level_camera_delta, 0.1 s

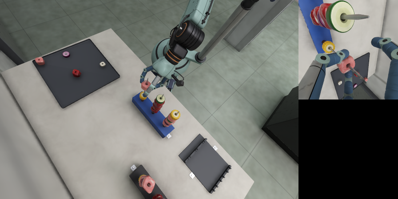R 84 520 297, -42 82 -38, -89 -45 0, 56, tips 0 -7 146, 50 29 147, -38 23 147. Base. Camera 743, 15 90 42, 99 -16 0

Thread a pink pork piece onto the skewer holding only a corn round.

R501545501500500500485t500505498i500500500m509493498 B500500500
